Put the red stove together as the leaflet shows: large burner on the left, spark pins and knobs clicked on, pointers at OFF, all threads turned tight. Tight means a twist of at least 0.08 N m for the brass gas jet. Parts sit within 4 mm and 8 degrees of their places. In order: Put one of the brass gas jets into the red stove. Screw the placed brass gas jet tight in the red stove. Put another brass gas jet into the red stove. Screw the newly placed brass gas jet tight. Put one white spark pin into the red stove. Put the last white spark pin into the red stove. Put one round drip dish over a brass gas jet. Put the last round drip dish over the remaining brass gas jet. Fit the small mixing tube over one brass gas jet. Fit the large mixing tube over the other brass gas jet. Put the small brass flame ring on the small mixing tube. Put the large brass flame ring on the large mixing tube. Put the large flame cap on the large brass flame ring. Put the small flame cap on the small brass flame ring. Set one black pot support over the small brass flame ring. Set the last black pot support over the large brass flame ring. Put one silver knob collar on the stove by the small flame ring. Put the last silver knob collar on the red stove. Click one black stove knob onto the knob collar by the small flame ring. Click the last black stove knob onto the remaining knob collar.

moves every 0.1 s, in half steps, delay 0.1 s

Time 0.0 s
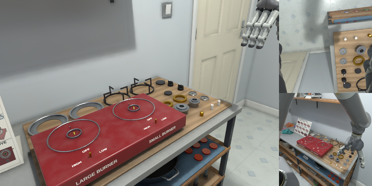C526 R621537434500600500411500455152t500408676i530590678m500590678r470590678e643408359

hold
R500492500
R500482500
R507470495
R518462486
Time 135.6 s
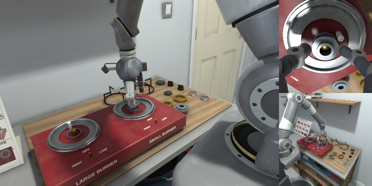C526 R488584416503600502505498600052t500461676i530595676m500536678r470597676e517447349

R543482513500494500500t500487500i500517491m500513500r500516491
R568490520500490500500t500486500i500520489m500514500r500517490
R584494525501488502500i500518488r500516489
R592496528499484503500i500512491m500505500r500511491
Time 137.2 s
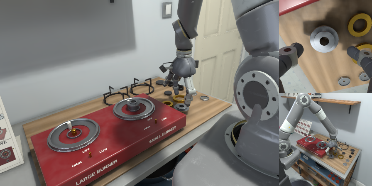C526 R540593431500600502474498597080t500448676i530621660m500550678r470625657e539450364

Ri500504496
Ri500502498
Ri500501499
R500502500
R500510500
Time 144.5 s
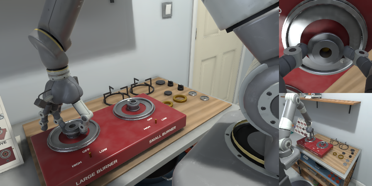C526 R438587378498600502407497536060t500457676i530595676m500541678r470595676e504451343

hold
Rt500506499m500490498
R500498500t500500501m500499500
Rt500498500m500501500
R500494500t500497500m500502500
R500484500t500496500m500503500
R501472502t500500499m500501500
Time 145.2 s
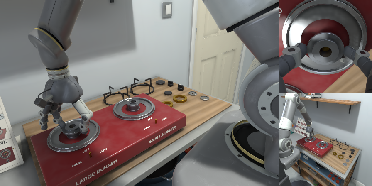C526 R438586378498600502407497536066t500454676i530595676m500544678r470595676e505451343

R510462506t500499500i500507497m500501500r500507497
R523460517i500516491r500517491
R549472540500504500500i500517491r500521487
R572488559499506498500i500516490r500518488
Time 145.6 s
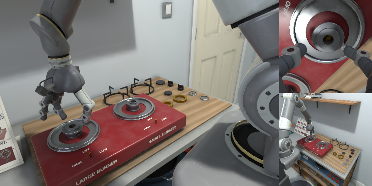C526 R444578383498600503407497537068t500453676i530607670m500544678r470610669e511447342

R583498567499506498500i500514490r500510492
R584498568499508498500i500512491r500509493
R583498567499510498500i500509493r500509492
R582500565499510498500i500505496
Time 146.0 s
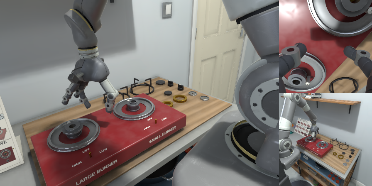C526 R462577398499600502409498542068t500453676i530623659m500544678r470619662e519445345

R583500567500510500500r500505496
R583500567500510500500r500505496
R583500567499510498500
R582500567499510498500r500501498
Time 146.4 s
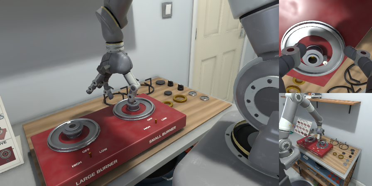C526 R481578412499600501413498549068t500453676i530624657m500544678r470624658e526445350

R582500567500510500500r500501499
R582502565500510500500r500502498
R583506567499510498500r500505496
R582510567499510498500r500504496
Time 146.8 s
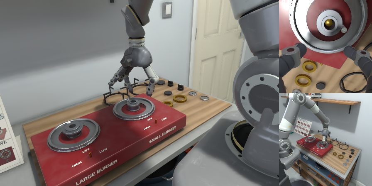C526 R499578427499600501417499555068t500453676i530624657m500544678r470623659e531447357

R581514566500510500500r500502498
R581520563500508500500
R578528560502506499500
R569538556502506499500
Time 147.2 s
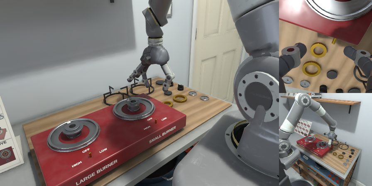C526 R517583442499600500420499561068t500453676i530624657m500544678r470625657e535452366

R553546544
R539550531500502500500
R523546517500502500500
R511538508502502499500
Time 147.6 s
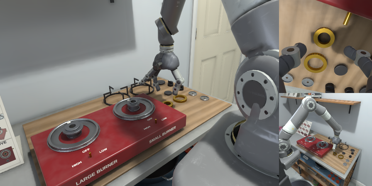C526 R527593449499600499422500562068t500453676i530624657m500544678r470625657e538459376

R504524503
R500514500
R500506500
hold
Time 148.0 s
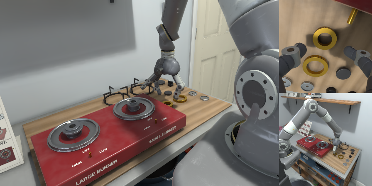C526 R527597449500600500422500563068t500453676i530624657m500544678r470625657e537461378

hold
R500510500
R500522500
R498534501
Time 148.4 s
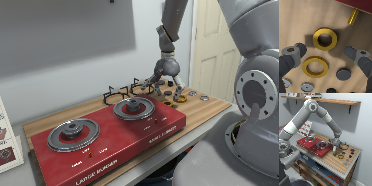C526 R527600450500600500422500563068t500453676i530624657m500544678r470625657e537462379

R498542501
R500540500
R500530500t500503500m500497500
R499518498m500495500r500499501
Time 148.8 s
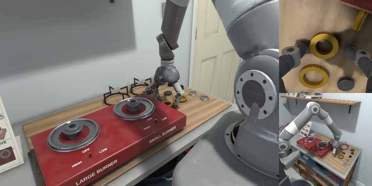C526 R527608450500600500422500563067t500453676i530624657m500544678r470625657e537466383

R499508498m500498500r500499500
Rt500504500m500494500r500499501
Rt500509499i500496503m500487498r500493505
Rt500513498i500492507m500481496r500492506
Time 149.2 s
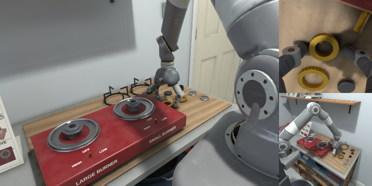C526 R527608450500600500422500563061t500455676i530624658m500539678r470623658e537466383

Rt500514498i500492507m500483497
R498506501t500515498i500492506m500486497r500492506
Ri500492506r500492505
Ri500492505r500492505
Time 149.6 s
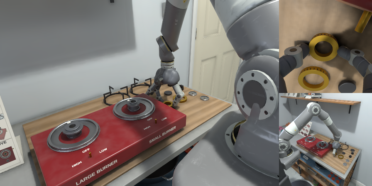C526 R527608450500600500422500563050t500459675i530613666m500532677r470613666e536467383

Rt500514498i500492505m500486497r500492505
Ri500492505r500493504
R497498499i500492505r500494504
R497488499i500493504r500494504
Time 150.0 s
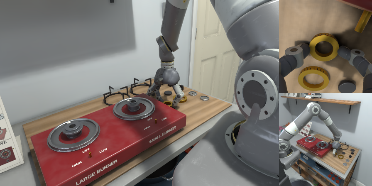C526 R527608450500600500422500563049t500460676i530604672m500533677r470604671e536466383

R500470500m500484496r500494503
R499448498t500511498r500493504
R494428494500498500500i500498501r500494503
R487416489500496500500
